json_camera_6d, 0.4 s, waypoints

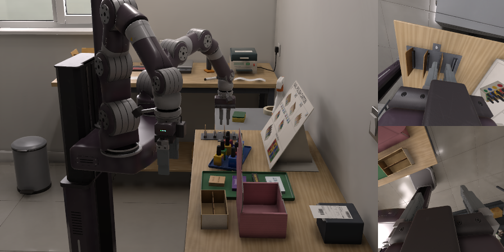R -54 97 1284, 0 94 34, -21 33 -92, 94. L 167 -20 2246, 0 94 34, 100 2 -4, 20. Base. Camera 821, -1 -94 -34
{"right": {"position": [-0.054, 0.097, 1.284], "rotation": [0.978, 0.067, -0.196, -0.207, 0.334, -0.919], "gripper": 0.094}, "left": {"position": [0.167, -0.020, 2.246], "rotation": [0.043, -0.336, 0.941, 0.999, 0.016, -0.040], "gripper": 0.020}, "base": [0.000, 0.000, 0.000]}

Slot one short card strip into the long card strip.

{"right": {"position": [-0.054, 0.097, 1.285], "rotation": [0.978, 0.067, -0.196, -0.207, 0.335, -0.919], "gripper": 0.094}, "left": {"position": [0.168, 0.001, 2.253], "rotation": [0.043, -0.336, 0.941, 0.999, 0.016, -0.040], "gripper": 0.020}, "base": [0.000, 0.000, 0.000]}
